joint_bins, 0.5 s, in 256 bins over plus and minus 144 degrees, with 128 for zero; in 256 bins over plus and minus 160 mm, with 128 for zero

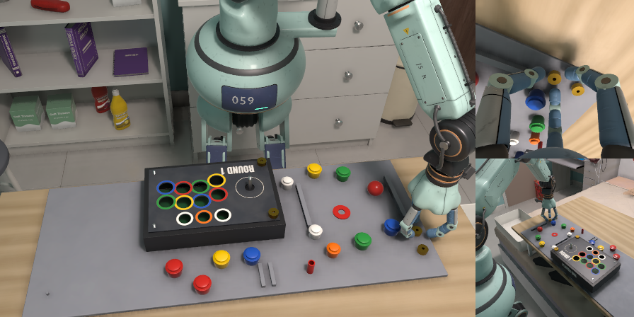R joints -32 52 79 -6 42 37, 488 319 811, 1 0 -100, 100 -2 1, 31, tips 0 -24 146, 20 12 146, -20 12 146. Torso joints 283. Base. Camera 1059 -87 1583, -71 4 -70, 5 100 1

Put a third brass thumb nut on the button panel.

128 128 128 128 127 128 48 128 132 128 126 126 128 130 126 128 128 128 128 128
